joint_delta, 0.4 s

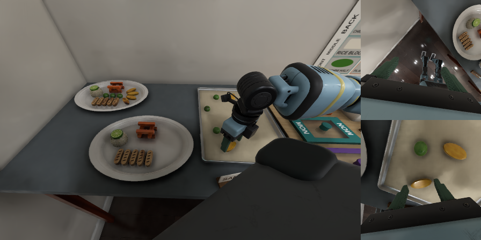R joints 103 83 -77 140 88 -91 52, 327 -339 34, 0 0 -100, 8 -100 0, 66. L joints 150 53 -80 112 125 -114 68, 374 256 310, -1 0 -100, 0 -100 0, 110. Torso joints 399. Base. Head -32 45. Camera 186 -43 425, 60 -37 -71, -53 -85 0

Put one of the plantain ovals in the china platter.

R478500487499472521500500 E501500
